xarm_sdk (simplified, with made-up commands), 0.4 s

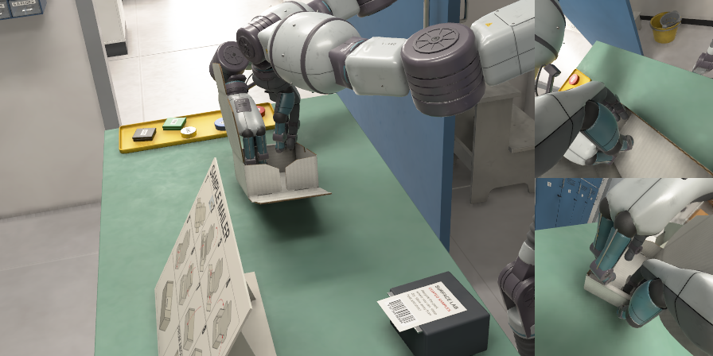R 648 -329 888, 3 15 -99, 17 97 15, 4, tips 22 45 152, 32 69 152, 6 70 151. L 592 -284 957, 23 31 -92, 52 76 38, 41, tips 21 -29 153, 30 -87 155, 7 -95 157. Base. Camera 1037 1036 1675, -25 -83 -50, -94 34 -9
right.set_servo_cartesian([647.7, -329.4, 888.2, 171.4, 0.3, 170.3])
right.set_gripper_position(28)
right.move_thumb(22.4, 45.1, 151.8)
right.move_index(31.6, 68.9, 152.4)
right.move_middle(5.8, 69.9, 151.3)
left.set_servo_cartesian([591.7, -283.8, 956.8, 157.5, 0.8, 145.1])
left.set_gripper_position(294)
left.move_thumb(21.2, -29.2, 153.3)
left.move_index(30.1, -86.5, 154.6)
left.move_middle(6.5, -95.1, 157.1)
base.move(0.0, 0.0, 0.0)

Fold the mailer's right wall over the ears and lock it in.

right.set_servo_cartesian([649.0, -330.9, 888.1, 171.9, 0.1, 170.3])
right.set_gripper_position(0)
right.move_thumb(26.1, 73.5, 139.6)
right.move_index(29.6, 51.8, 144.5)
right.move_middle(6.2, 62.4, 147.8)
left.set_servo_cartesian([591.1, -278.2, 961.1, 155.1, -0.6, 145.1])
left.set_gripper_position(276)
left.move_thumb(21.4, -29.3, 153.3)
left.move_index(30.1, -87.5, 154.6)
left.move_middle(7.1, -89.5, 155.6)
base.move(0.2, -0.1, 0.0)
